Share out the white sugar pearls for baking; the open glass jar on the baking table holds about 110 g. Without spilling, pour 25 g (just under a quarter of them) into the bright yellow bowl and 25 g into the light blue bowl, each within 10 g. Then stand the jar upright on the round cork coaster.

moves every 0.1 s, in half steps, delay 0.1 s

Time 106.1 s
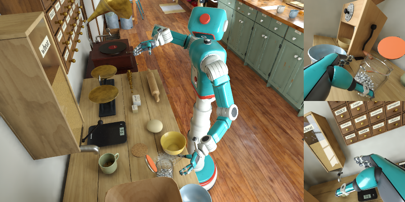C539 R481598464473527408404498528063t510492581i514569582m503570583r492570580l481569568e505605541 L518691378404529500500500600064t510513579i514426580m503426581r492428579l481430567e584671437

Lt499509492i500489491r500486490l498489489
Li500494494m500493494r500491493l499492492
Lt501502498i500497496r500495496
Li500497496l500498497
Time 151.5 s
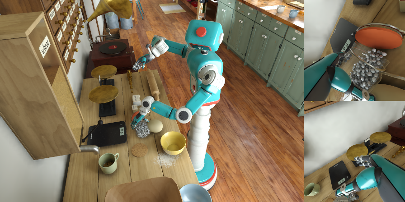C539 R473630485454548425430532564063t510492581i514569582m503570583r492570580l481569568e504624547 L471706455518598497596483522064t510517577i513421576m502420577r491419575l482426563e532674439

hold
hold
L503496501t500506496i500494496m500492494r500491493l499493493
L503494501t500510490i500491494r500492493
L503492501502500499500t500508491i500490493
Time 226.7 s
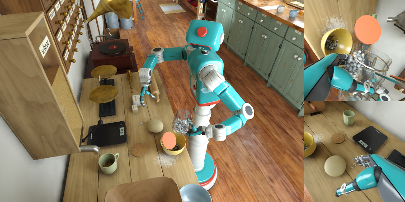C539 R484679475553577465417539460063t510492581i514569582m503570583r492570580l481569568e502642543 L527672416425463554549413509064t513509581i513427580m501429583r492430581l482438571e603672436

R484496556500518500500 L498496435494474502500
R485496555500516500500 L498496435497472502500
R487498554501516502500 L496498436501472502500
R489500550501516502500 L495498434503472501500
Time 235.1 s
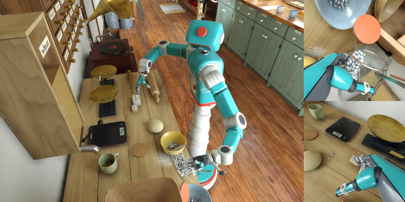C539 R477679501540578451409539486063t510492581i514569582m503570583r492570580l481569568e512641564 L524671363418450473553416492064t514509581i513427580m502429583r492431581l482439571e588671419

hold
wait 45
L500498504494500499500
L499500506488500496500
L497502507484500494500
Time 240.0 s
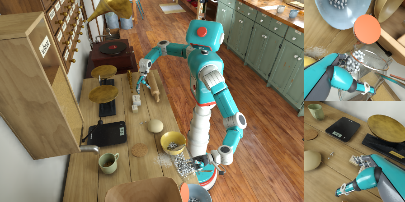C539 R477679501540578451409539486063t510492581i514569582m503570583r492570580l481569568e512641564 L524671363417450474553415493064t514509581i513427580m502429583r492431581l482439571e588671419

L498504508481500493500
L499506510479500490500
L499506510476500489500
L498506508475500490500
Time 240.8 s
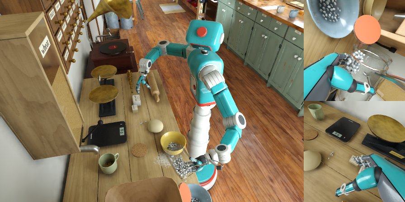C539 R477679501540578451409539486063t510492581i514569582m503570583r492570580l481569568e512641564 L522675366411457489540411521064t514509581i513427580m502429583r492431581l482439571e588672421

L499506510474500489500
L499504510475500490500
L498504511475500490500
L498504511474500489500
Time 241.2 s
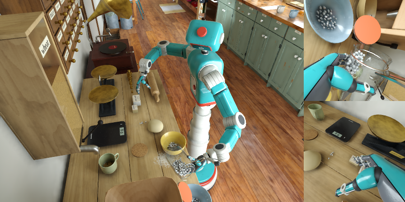C539 R477679501540578451409539486063t510492581i514569582m503570583r492570580l481569568e512641564 L522677368407463497533414538064t514509581i513427580m501429583r492431581l481439571e589673422

L498504511475500487500
L498504511476500489500
L498502511477500491500
L498500508478500492500
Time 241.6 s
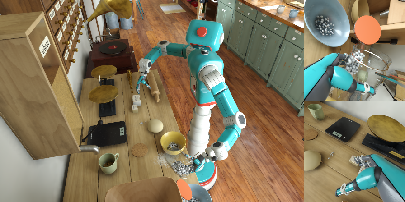C539 R477679501540578451409539486063t510492581i514569582m503570583r492570580l481569568e512641564 L521679370404471503526419553064t513509581i513427580m501429583r492431581l481439571e590674423

L498500508481500493500
L498500508484500494500
L500498507490500495500
L500496504494500499500
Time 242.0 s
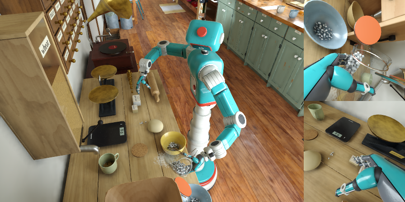C539 R477679501540578451409539486063t510492581i514569582m503570583r492570580l481569568e512641564 L520680371403477506521426564064t513509581i513427580m501429583r491430581l481438571e590674424

hold
hold
L502498503500500500500
hold
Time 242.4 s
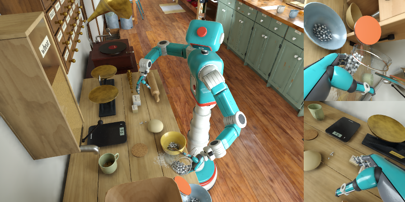C539 R477679501540578451409539486063t510492581i514569582m503570583r492570580l481569568e512641564 L520680371403478507521428566064t513509581i513427580m501429583r491430581l481438571e590674424

hold
hold
L501496502
hold
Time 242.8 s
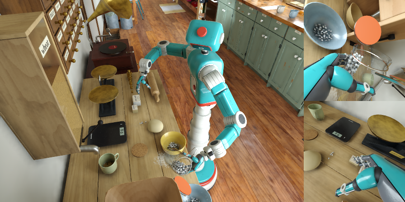C539 R477679501540578451409539486063t510492581i514569582m503570583r492570580l481569568e512641564 L520680371403479507520428566064t513509581i513427580m501429583r491430581l481438571e591674424

hold
hold
hold
hold
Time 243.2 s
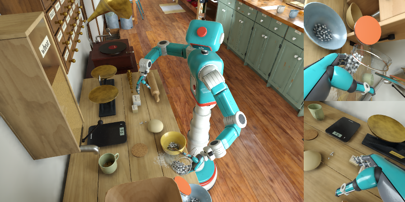C539 R477679501540578451409539486063t510492581i514569582m503570583r492570580l481569568e512641564 L520680371403479507520428566064t513509581i513427580m501429583r491430581l481438571e590674424

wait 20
L493498507497504499500
L480500513497510499500
L469504518494516499500
L463506519493520500500
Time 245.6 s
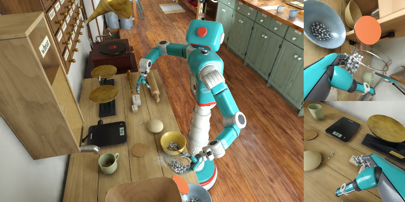C539 R477679501540578451409539486063t510492581i514569582m503570583r492570580l481569568e512641564 L518680373403479510522428566064t513509581i513427580m501429583r491430581l481438571e589674423

L456506524492524498500
L451506527491526497500
L450506530489526498500
L450506530487526499500
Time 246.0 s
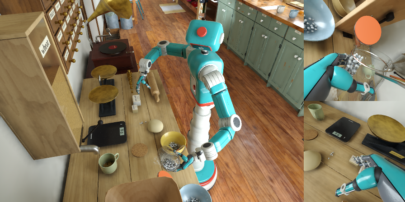C539 R477680501540578451409539486063t510492581i514569582m503570583r492570580l481569568e512641564 L508682377405482527532431565064t513509581i513427580m501429583r491430581l481438571e583675421

L453506530486526500500
L453506530486526500500
L456506531486526500500
L459506532484526501500
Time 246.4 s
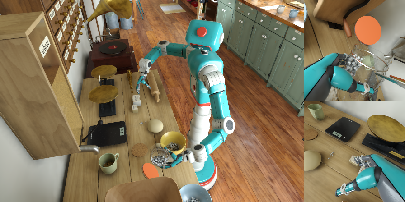C539 R477680501540578451409539486063t510492581i514569582m503570583r492570580l481569568e512641564 L498685384412486546544437565064t513509581i513427580m501429583r491430581l481438571e574676419

L461506532484524501500
L463504531484524501500
L466504532483524504500
L471504533482524505500
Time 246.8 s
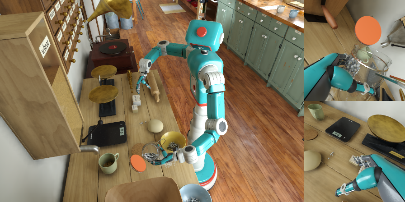C539 R477680501540578451409539486063t510492581i514569582m503570583r492570580l481569568e512641564 L489687391422493563555445562064t513509581i513427580m501429583r491430581l481438571e565676418

L474504533482522505500
L474502533482522505500
L476502532481522508500
L477500531481522508500
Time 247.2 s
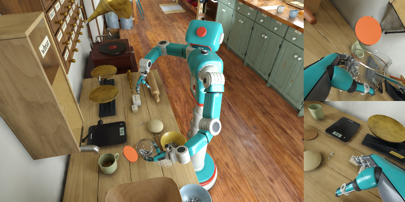C539 R477679501540578451409539486063t510492581i514569582m503570583r492570580l481569568e512641564 L483688397434499575567455558064t512509581i513427580m501429583r491430581l481438571e558675418

L477500531482520509500
L480502532480520510500
L480502532479518511500
L482502531479516511500
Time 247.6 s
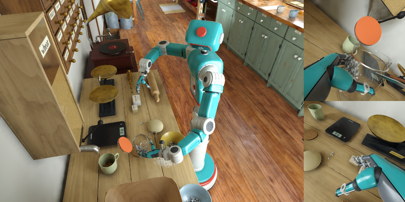C539 R477680501540578451409539486063t510492581i514569582m503570583r492570580l481569568e512640564 L478690404446507584578467553064t512509581i513428580m501429583r491430581l481438571e551674419

L485500529480514513500
L487502528480514513500
L489502524482510512500
L491502520483508511500
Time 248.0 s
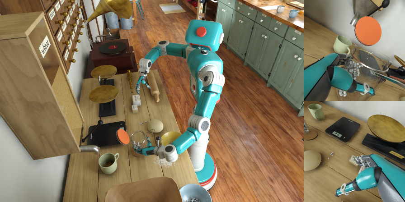C539 R477679501540578451409539486063t510492581i514569582m503570583r492570580l481569568e512640564 L474691409455515588586482547064t512509581i513428580m501429583r491430581l481438571e546673421

L494502516484506513500
L495502515484506513500
L497502514488504510500
L499500513488502508500
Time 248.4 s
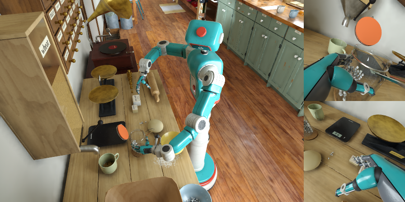C539 R477680501540578451409539486063t510492581i514569582m503570583r492570580l481569568e512640564 L472693413458522588590495544064t512509581i513428581m501429583r491431581l481438571e543672422

L499500510490502507500
L501500509493502507500
L503498508494502506500
L503496508496500505500
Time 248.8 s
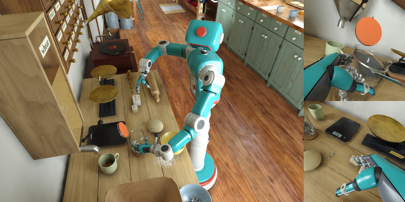C539 R477679501540578451409539486063t510492581i514569582m503570583r492570580l481569568e512640564 L471694414458526587590503543064t512509581i513428581m501429583r491431581l481438571e542673423

L503496505497500502500
hold
hold
hold
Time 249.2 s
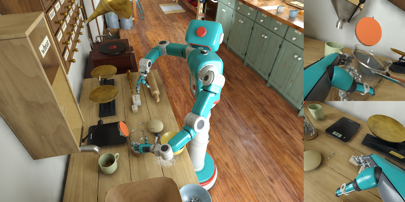C539 R477679501540578451409539486063t510492581i514569582m503570583r492570580l481569568e512640564 L471694415458528586591505542064t512509581i513428581m501429583r491431581l481438571e542673423

hold
hold
L505494504
hold
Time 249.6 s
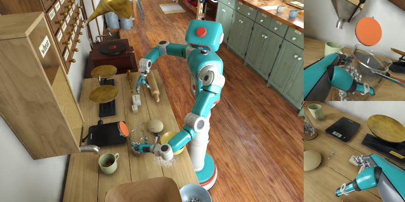C539 R477680501540578451409539486063t510492581i514569582m503570583r492570580l481569568e512640564 L471694415458528586591505542064t512509581i513428581m501429583r491431581l481438571e542673423

hold
hold
hold
hold
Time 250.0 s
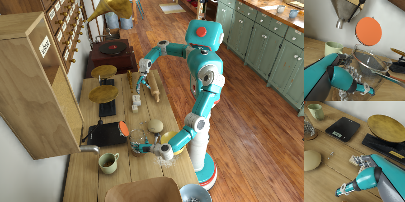C539 R477680501540578451409539486063t510492581i514569582m503570583r492570580l481569568e512640564 L471694415458528586591505542064t512509581i513428581m501429583r491431581l481438571e543673423

hold
L504498502
L504502502
L505504504
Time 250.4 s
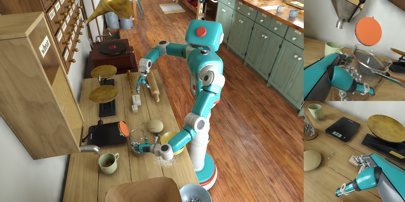C539 R477680501540578451409539486063t510492581i514569582m503570583r492570580l481569568e512640564 L471694415458528586591505542064t512509581i513428581m501429583r491431581l481438571e542673423

L503502505
L502502503
L504502502
L505502504
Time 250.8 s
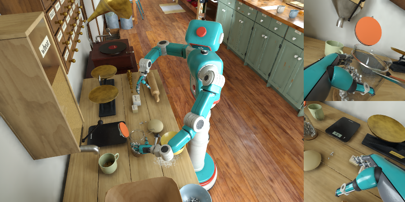C539 R477679501540578451409539486063t510492581i514569582m503570583r492570580l481569568e512640564 L471696415458528586591505542064t512509581i513428581m501429583r491431581l481438571e541672423

L503494505
hold
hold
hold
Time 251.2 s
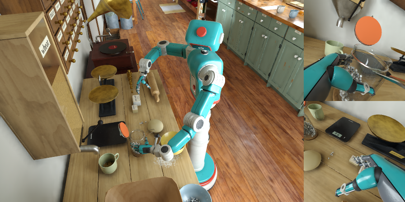C539 R477680501540578451409539486063t510492581i514569582m503570583r492570580l481569568e512641564 L471696415458528586591505542064t513509581i513428581m501429583r492431581l481439571e541672424

hold
hold
hold
hold
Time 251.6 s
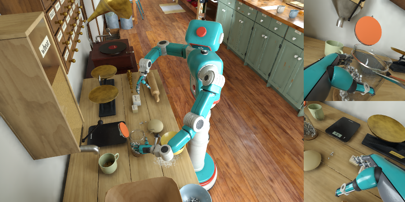C539 R477680501540578451409539486063t510492581i514569582m503570583r492570580l481569568e512640564 L471696415458528586591505542064t513509581i513428581m501429583r491431581l481439571e541672424

hold
hold
L504496502t499465501i500521504m501514500r500504501
Lt500492502i500505502m500503501r500501500l500501500
Lt500501499i500499499m500498499r500498499l500499499
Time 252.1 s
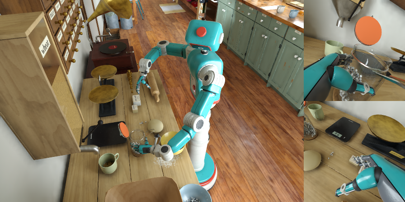C539 R477679501540578451409539486063t510492581i514569582m503570583r492570580l481569568e512640564 L471696415458528586591505542064t513509581i513428581m501429583r491431581l481439571e541672423

L505498504t500503499i500497498m500496498r500496498l500497499
Lt500506497i501494496m500494496r500493496l500493497
Lt500513492i501485489m501486490r500485490l497477481
Lt498513489i501488491r501488492l499481485
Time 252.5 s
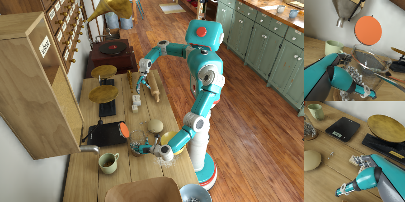C539 R477679501540578451409539486063t510492581i514569582m503570583r492570580l481569568e512640564 L471696415458528586590506542064t512514579i512424578m501425581r491427579l481436570e541672423

Lt497508493m501491493r501492494l500489490
Li501499499r500495496l500497496
L504496502t499501498
Lt499500499
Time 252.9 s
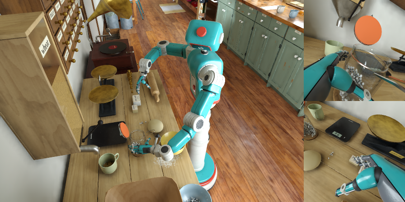C539 R477680501540578451409539486063t510492581i514569582m503570583r492570580l481569568e512641564 L471696415458528586591505542064t510525571i514412570m502413572r492414570l480418556e541672423

hold
Lt501500500
L506498501t501500500
L506496498
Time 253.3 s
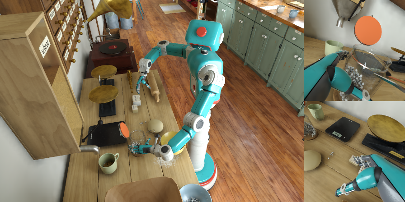C539 R477680501540578451409539486063t510492581i514569582m503570583r492570580l481569568e512641564 L471696415458528586591505542064t510525570i514413570m502412571r491412568l480418555e541672423

L507488493497500499500
L510482489494502499500
L511484491489504498500
L510484489483506496500
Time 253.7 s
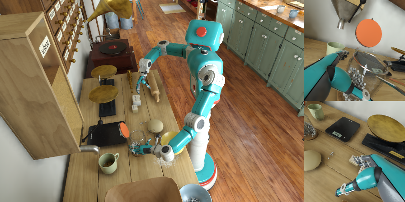C539 R477680501540578451409539486063t510492581i514569582m503570583r492570580l481569568e512641564 L472694413459530586591506541064t510525570i514413570m502412571r491412568l480417555e542672422

L510482486478508495500
L512480485475508495500
L515478483472510494500
L519476481470510493500
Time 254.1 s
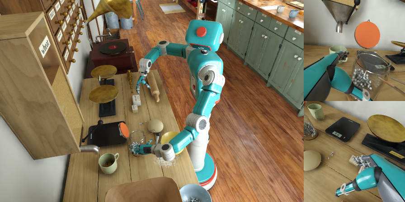C539 R477680501540578451409539486063t510492581i514569582m503570583r492570580l481569568e512641564 L474691409465545582593509535064t510525570i514413570m502412571r491412568l480417555e543670419

L521476481467510493500
L528478484467512493500
L533482488467512493500
L536486493467510493500
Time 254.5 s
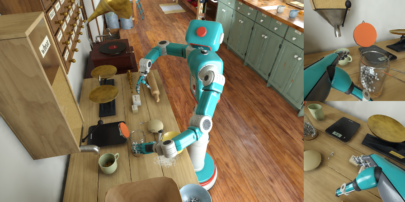C539 R477679501540578451409539486063t510492581i514569582m503570583r492570580l481569568e512641564 L479688404474565571596511524064t510525570i514413570m502412571r491412568l480417555e547667415

L538488499467510493500
L541492504467512493500
L541496509468512495500
L541496509468512495500
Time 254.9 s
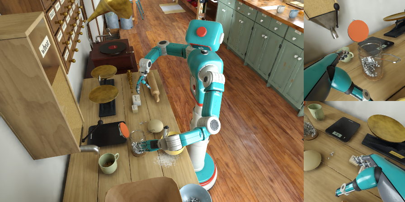C539 R477679501540578451409539486063t510492581i514569582m503570583r492570580l481569568e512641564 L486686403483582555598511514064t510525570i514413570m502412571r491412568l480417555e555667412

L543498511468512492500
L541498512468510492500
L541498512467510493500
L543498511467512493500
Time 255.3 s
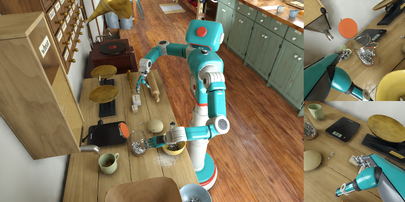C539 R477679501540578451409539486063t510492581i514569582m503570583r492570580l481569568e512641564 L495686405491593535600508504064t510525570i514413570m502412571r491412568l480417555e564665409

L543498511468512492500
L540498510470510493500
L535498510473508496500
L532500508478508495500
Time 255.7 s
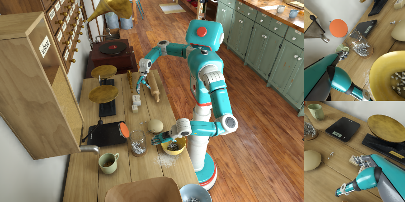C539 R477679501540578451409539486063t510492581i514569582m503570583r492570580l481569568e512641564 L503686406497599513600504494064t510525570i514413570m502412571r491412568l480417555e572663408

L526500507482506495500
L518498505488504496500
L509498503494502499500
hold
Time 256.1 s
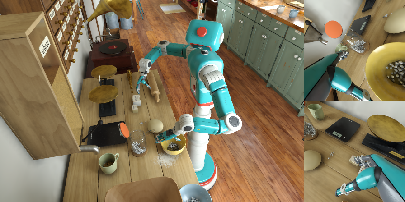C539 R477679501540578451409539486063t510492581i514569582m503570583r492570580l481569568e512641564 L507687406500600502600500490064t510525570i514413570m502412571r491412568l480417555e576662408

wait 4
L503500501
hold
hold
hold
Lt500500501i499501501m500502501
Lt500496504i498506504m500518505r500509505l500501501
Lt500490508i497512508m501544499r500537507l501515512
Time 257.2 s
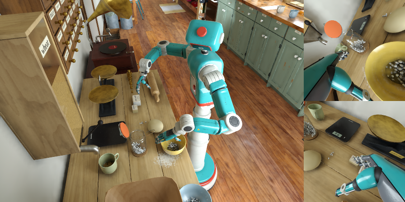C539 R477679501540578451409539486063t510492581i514569582m503570583r492570580l481569568e512641564 L508687406500600502600500490064t510525570i514413570m502413571r491412568l480417555e577662408

Lt500486508i497515508m501551485r501557489l504543510
Lt500487506i498512506m502538475r502549471l506553489
Lm501517480l505539470
Lt501496501l502513474
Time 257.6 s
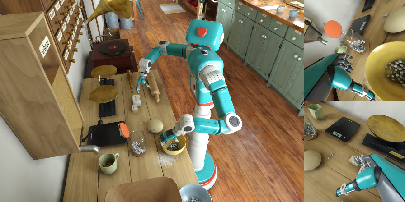C539 R477679501540578451409539486063t510492581i514569582m503570583r492570580l481569568e512641564 L508687406500600502600500490055t510512579i511428579m503466561r492468561l484461567e577662408

Lm500501496l501501490
L502500503t500499499i500501499m500501497r500500497l500500497
L503498519t499493496i499511493l500500498
L502496544t499489492i500511493
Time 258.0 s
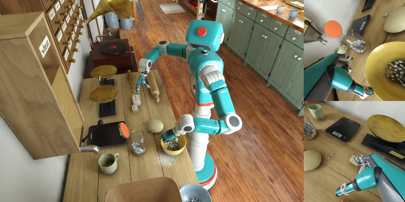C539 R477679501540578451409539486063t510492581i514569582m503570583r492570580l481569568e512641564 L507687406500600502600500490047t511507580i510431580m504471550r493474545l486474541e577662408

L503494567500504500500t499490493i500510494
L502492584500508500500t500491496i501509498
L499492594498518501500t501489498i501511499
L494494594498530501500t500492500i500503500
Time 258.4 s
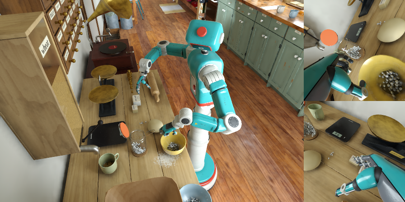C539 R477679501540578451409539486063t510492581i514569582m503570583r492570580l481569568e512641564 L508686419501600502599500487027t510495573i510445573m504471549r493474544l486474540e576663409

L484498589500538500500t500489498i501508497m500500499r500499499l500500499
L474500586500538500500t500498500i500504500m500500501r500499500l501500500
L460506578500538500500t501498499i501505499m500500501
L447510572500540500500t501490496i502514494m500500499r500500499l500500499
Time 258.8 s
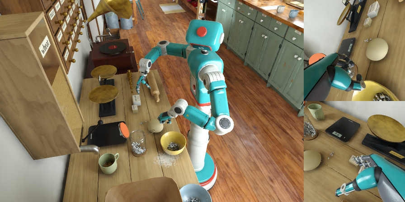C539 R477680501540578451409539486063t510492581i514569582m503570583r492570580l481569568e512641564 L504686438501600501593500464011t510484572i511454572m504472548r493473543l486474539e567664408

L437512565500540500500t501498500i500500501m500499500r500501500l499500500
L430514557499540503500t500502501l499500500
L427516552499538503500t500504502m500500501r500500501l500500501
L427518549501538502500
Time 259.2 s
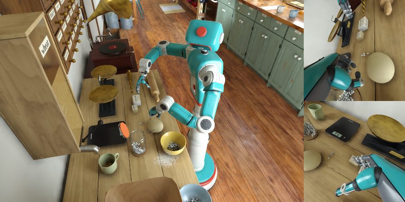C539 R477680501540578451409539486063t510492581i514569582m503570583r492570580l481569568e512641564 L491688451501600501579500439007t511481571i511458572m504471549r493474543l485474539e549670416

L432524546500538500500l501500500
L439532542500536500500
L451542534498532501500
L464548526499526503500
